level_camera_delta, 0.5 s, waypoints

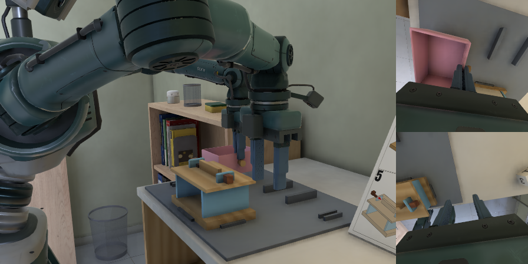R 115 203 645, -1 100 0, 47 1 -88, 50. L 104 252 1015, 0 100 0, 44 0 -90, 3. Base. Camera 347, -1 18 98, 100 4 0

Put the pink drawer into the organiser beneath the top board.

L436411434501561500497
